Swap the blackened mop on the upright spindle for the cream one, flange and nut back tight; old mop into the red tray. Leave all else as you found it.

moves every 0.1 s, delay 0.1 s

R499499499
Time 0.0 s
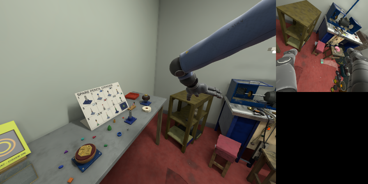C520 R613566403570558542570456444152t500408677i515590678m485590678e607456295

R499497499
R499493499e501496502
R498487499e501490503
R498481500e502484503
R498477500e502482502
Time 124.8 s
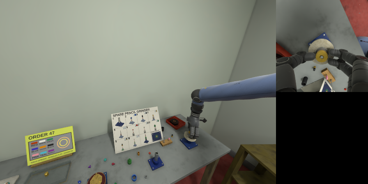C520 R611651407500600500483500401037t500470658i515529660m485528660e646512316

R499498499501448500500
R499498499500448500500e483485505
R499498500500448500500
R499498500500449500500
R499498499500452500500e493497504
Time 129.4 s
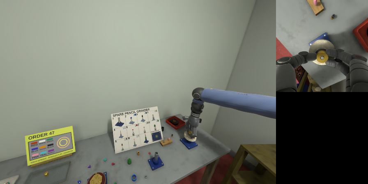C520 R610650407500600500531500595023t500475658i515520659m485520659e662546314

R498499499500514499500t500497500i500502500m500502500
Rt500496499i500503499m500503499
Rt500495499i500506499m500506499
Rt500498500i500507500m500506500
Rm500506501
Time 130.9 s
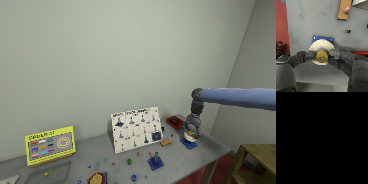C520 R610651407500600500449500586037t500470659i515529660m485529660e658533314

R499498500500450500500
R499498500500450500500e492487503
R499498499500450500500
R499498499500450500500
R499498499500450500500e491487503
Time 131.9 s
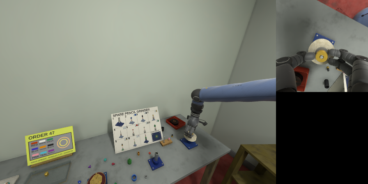C520 R611651407500600500433500426037t500470659i515529660m485529660e650516315

R499499499500449500500
R499497500500448500500
R498498500500447500500e484485505
R499498499500448500500
R499498499500448500500
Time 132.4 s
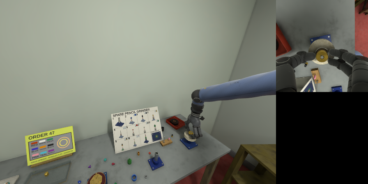C520 R611651407500600500523500403037t500470659i515529660m485529660e642507317

R499498499501448500500
R499498499500450500500
R499498499500452500500e494498504
R499498500500453500500e501504502
R499499499500455500500t500504500i500496500m500496500e503506502
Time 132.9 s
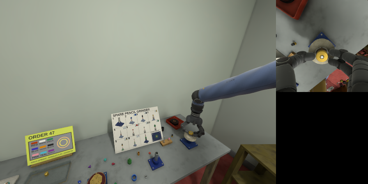C520 R611650407500600500592500462037t500470659i515529660m485529660e636499318

R499499500500462500500t500505500i500495500m500495500e506509501
R499498500500471500500i500495500m500495500e511513500
R499499499500484500500t500498500i500495500m500495500
Ri500495500m500495500
Ri500495500m500495500
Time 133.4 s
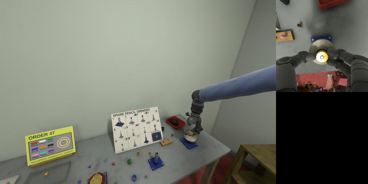C520 R611651407500600500598500522028t500473659i515524660m485523660e639502317

Ri500495500m500499500
Rt500505498i500497498m500497498
Rt500510496i500494496m500494496
Rt500513494i500491495m500490495
R498498499500509500500t500510496i500492496m500492496e510514500
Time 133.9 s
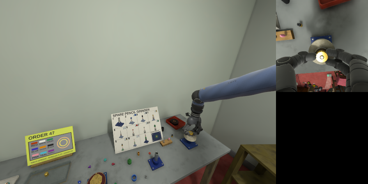C520 R611651407500600500598500522024t500474658i515520660m485520659e638502317

R499497499500520500500t500508497i500493497m500493497
R499498499500534500500t500508497i500492497m500492497
R498498499500546499500t500510496i500491496m500491497
R498498499500551500500t500511495i500490496m500490496
R499498500500552500500
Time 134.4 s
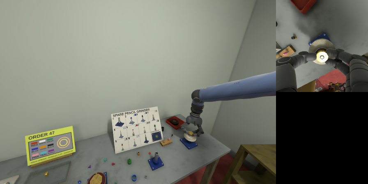C520 R611651407500600500594500466023t500475658i515520660m485520660e645509316

R499498499500552500500e511519500
R499498499500550499500
R498498499500550499500
R498498499500550500500
R499499499500550500500e509519500
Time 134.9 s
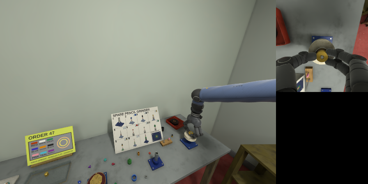C520 R611651407500600500527500404022t500475658i515520660m485519660e651519315

R499498499500550500500
R498498499500549499500
R499499499500550500500e506518501
R499499499500550500500
R498498498500550500500
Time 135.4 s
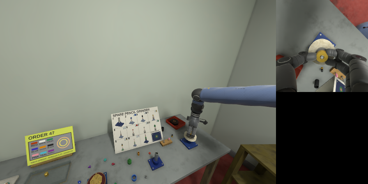C520 R611651407500600500438500422022t500475658i515519660m485519660e656527314

R498499498500549500500e504517502
R498499499500550500500
R498498498500550500500e503513501
R498499498500550500500
R498499499500550499500
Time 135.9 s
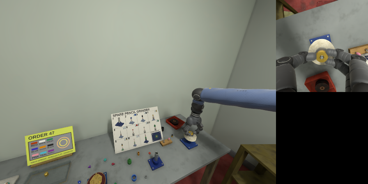C520 R610651407500600500400500503022t500474658i515519660m485519660e659535314

R498499498500550499500
R498499498500550500500e503515501
R498499498500549500500
R498499498500549500500e502513501
R498499498500549500500
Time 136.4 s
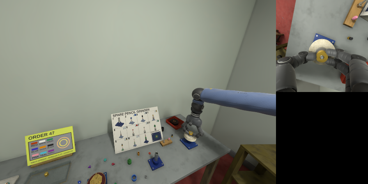C520 R611651407500600500443500582022t500475658i515519660m485520660e661542314

R498499499500548500500
R498499499500548500500e501511501
R497499499500548499500
R497499499500543499500t500506497i500495498m500495498e499504502
R498499499500534500500t500499500i500499500m500499500e497489501
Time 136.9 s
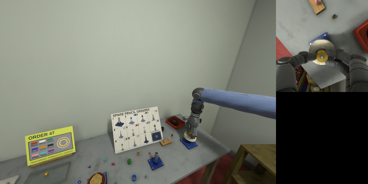C520 R611651407500600500529500596022t500475658i515519660m485520660e662547314

R498498499500522500500t500498500i500501500m500501500e496485501
R498498499500509500500t500497500i500502500m500503500
R498499499500502500500t500497500i500504500m500503500
Rt500495500i500508500m500507500
Rt500498500i500508499m500507499
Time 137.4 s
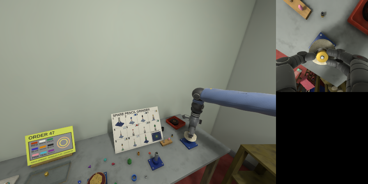C520 R611651407500600500554500584030t500471658i515523660m485523660e661543314

Ri500505499m500505499
Rm500502500
R499499499500496500500e498495501
R499499499500486500500i500499500e497490501
R498498499501474500500m500499500
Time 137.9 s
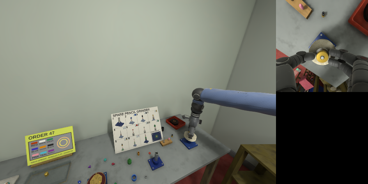C520 R611651407500600500549500587038t500469658i515529660m485529660e661542314

R498498499501461500500
R499499499500453500500e494489503
R499498500500450500500t500501500
R499497500500450500500
R500498499500450500500e495489502
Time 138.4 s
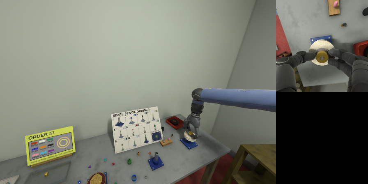C520 R610651407500600500473500596036t500470658i515528660m485528660e659535314

R499498500500450500500
R499498499500450500500
R499498499501450500500e493487502
R499498499501451500500
R498498499500450500500
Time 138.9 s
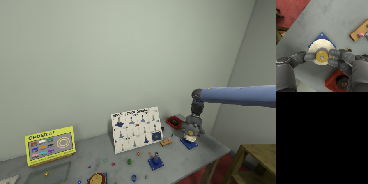C520 R611651407500600500406500535036t500470658i515528660m485528660e656528314

R498498500500450500500e491488504
R499499500500450500500
R499498499500451500500
R499498498500451500500e490486503
R499497499501451500500
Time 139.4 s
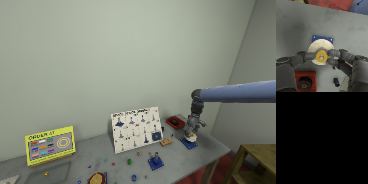C520 R610651407500600500416499446036t500470658i515528660m485528660e652520315

R499498500501450500500
R499498500500449500500e486485505
R499499499500449500500
R498498499501448500500
R498498499501447500500e484485505
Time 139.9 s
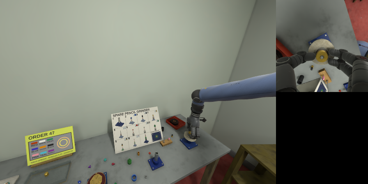C520 R611651407500600500495500400036t500470658i515528660m485528660e646511316

R499497500500448500500
R499498499500448500500
R499498499501449500500
R499498499500451500500e489493504
R499498500500452500500e494499504
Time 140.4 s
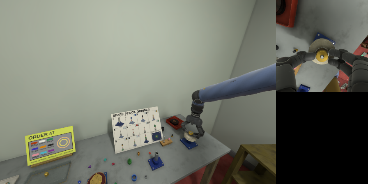C520 R611651407500600500580500439036t500470658i515528660m485528660e637501317

R499499500500452500500e499503503
R499499499500454500500t500505500i500496500m500495500e502505502
R499498499501462500500e507510501
R499498499501473500500i500496500m500495500e511513500
R499498499500486500500t500499500i500496500m500495500
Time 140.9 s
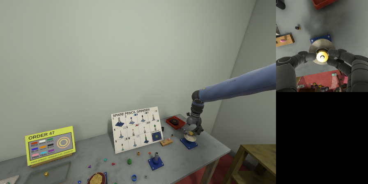C520 R611651407500600500598500519028t500474658i515525660m485524660e639502317

Rt500497500i500496500m500495500
R499499499t500498500i500496500m500495500
Rt500501500i500501500m500499500
R498499499500502500500t500507498i500497499m500496498e505509501
R498499499500512499500t500513494i500492496m500492495e511517501
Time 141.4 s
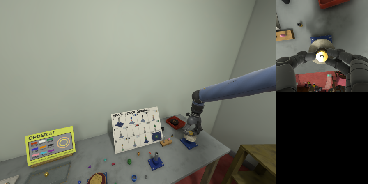C520 R611651407500600500598500522027t500472659i515522660m485521660e639502317

R499499499500524499500t500518491i500486493m500486492
R499499499500538500500i500486493m500486493
R499498499500547500500t500517492i500485494m500485493
R499498499500552500500
R499498499500552500500e512520500
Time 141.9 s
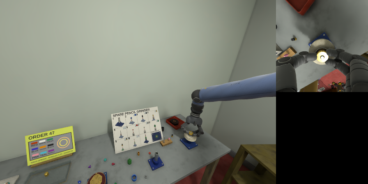C520 R611651407500600500592500461022t500476658i515520659m485519659e646510316

R499498499500551500500
R499499499500551499500
R499499499500550500500e509520501
R499499499500550500500
R498499498500550500500
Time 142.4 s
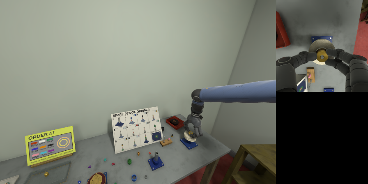C520 R611651407500600500522500402022t500476658i515520659m485519659e652520315

R498499498500550500500e506516501
R498499498500550500500
R498499498500550499500
R498499498500549500500
R498499498500549500500e505517501
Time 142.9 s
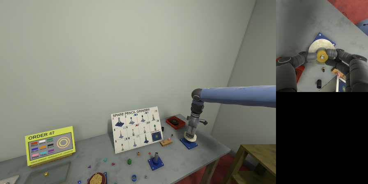C520 R611651407500600500434500425022t500475658i515520659m485519659e656528314

R498499498500550500500
R498499498500550500500
R498499498500550500500e503516502
R497499498500550500500
R497499498500550500500
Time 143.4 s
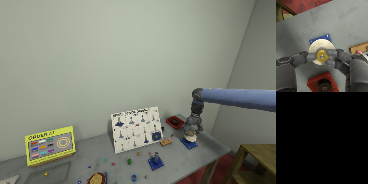C520 R611651407500600500400500509022t500475658i515520659m485519659e659536314

R497499499500550500500e502515502
R497499499500550499500
R497499499500550499500e501513502
R497499499500547500500e501509501
R497499499500538500500e498495501
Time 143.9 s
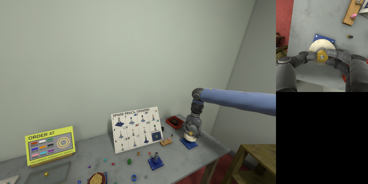C520 R611651407500600500447500585022t500476658i515519659m485520659e661542314

R498499500501527500500e495487502
R500499500500514499500t500517491i500491495m500482493
R501499500500505500500
hold
hold
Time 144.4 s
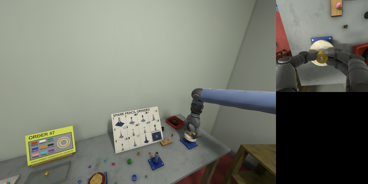C520 R610651407500600500477500597020t500476658i515515658m485522660e660539314

Rt500512494i500496497m500488495
Rt500503499i500499499m500497499
Rt500499500i500501500m500501500
Rt500497500i500502500m500501500
Rt500497500i500503500m500502500
Rt500495500i500508500m500504500
Rt500490501i500518501m500511500
Rt500494501i500520502m500509500
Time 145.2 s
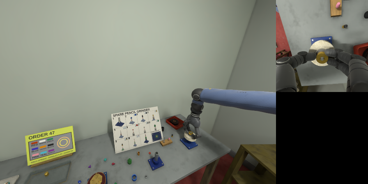C520 R610651407500600500478500597028t500472658i515518658m485525660e660539314

Rt500497500i500514501m500505500
Ri500503501
R498496499m500499500
R498494499i500497500e497492501
R498490499i500498500e496485500
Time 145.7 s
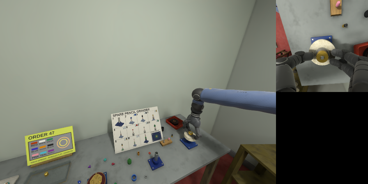C520 R611651407500600500478500597046t500466658i515535660m485533660e660539314

R498483499501500500500e496480498
R499476498503499499500t500497503i500505505m500505505e498474493
R498470495506497498500t500493511i500513518m500514518e505477486
R497466491509495497500t500479517i500516515m500517515e512481479
R496465489512493496500t500477514i500521511m500521511e518484472
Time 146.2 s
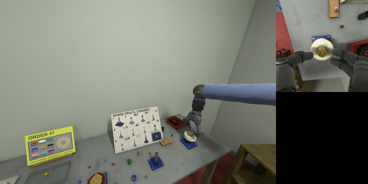C520 R610642406501600505476495597054t500462663i515539667m485539668e660526310

R496465488514492495500m500515503e519485469
R496469489514493495500e517488471
R496475491512494495500
R496482494508496496500t500498499m500501500
R497489496504498498500
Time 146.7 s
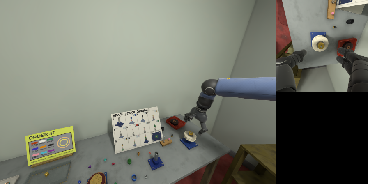C520 R609625402508595529463475589098t500439677i515560678m485560678e669518295

R498494498502499499500t500499500
R499497499
hold
hold
hold
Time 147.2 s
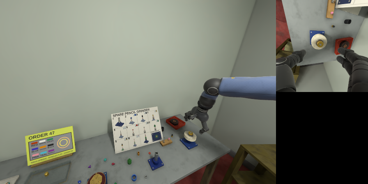C520 R609622401509594534460472588100t500438677i515560678m485560678e670517293

hold
hold
hold
hold
hold
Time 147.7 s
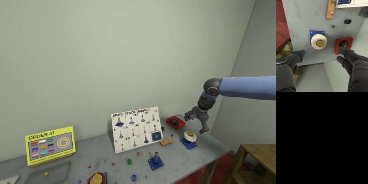C520 R609622401509594533460473588100t500438677i515560678m485560678e670517293

done
